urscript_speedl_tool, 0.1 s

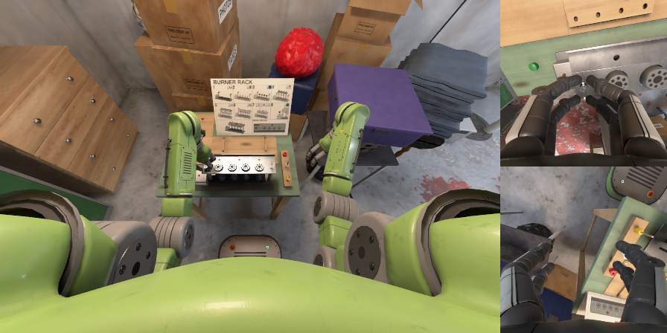R 325 648 392, 0 100 0, -94 0 -35, 98, tips 18 -57 147, 18 56 147, -18 56 147, -18 -57 147. L -196 633 339, 0 100 0, 99 0 -17, 6, tips 19 11 146, 18 -11 147, -18 -12 147, -18 11 147. Base. Head 0 62. Camera 790, 0 88 47, 100 0 0

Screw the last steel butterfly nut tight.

speedl(in_tool([0.000, 0.000, 0.000, 0.00, 0.00, 0.00]), a=5) # right
rq_move(57) # right
set_thumb([0.000, 0.000, 0.000]) # right
set_index([0.000, 0.000, 0.000]) # right
set_middle([0.000, 0.000, 0.000]) # right
set_ring([0.000, 0.000, 0.000]) # right
speedl(in_tool([0.002, 0.001, -0.074, 0.01, 0.04, -0.13]), a=5) # left
rq_move(242) # left
set_thumb([0.000, 0.000, 0.000]) # left
set_index([0.000, 0.000, 0.000]) # left
set_middle([0.000, 0.000, 0.000]) # left
set_ring([0.000, 0.000, 0.000]) # left
set_base([0.000, 0.000, 0.00])
set_head([0.00, 0.00])
